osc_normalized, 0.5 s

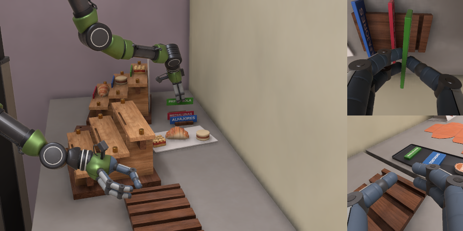R 461 -254 142, 87 -43 -26, -45 -90 0, 21, tips 0 -20 145, 12 18 147, -12 19 147. L 451 604 92, 19 9 -98, -33 94 2, 0, tips 0 8 145, 12 -9 146, -12 -9 147. Base. Camera 746 -1242 753, -16 92 -37, 99 17 0

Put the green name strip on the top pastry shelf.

[-0.001, -0.003, 0.000, 0.000, 0.000, 0.000, 0.68, 0.000, 0.000, 0.000, 0.000, 0.000, 0.000, 0.000, 0.000, 0.000, 0.142, -0.648, 0.285, 0.046, 0.051, -0.477, 1.00, 0.000, 0.000, 0.000, 0.000, 0.000, 0.000, 0.000, 0.000, 0.000, 0.000, 0.000, 0.000]
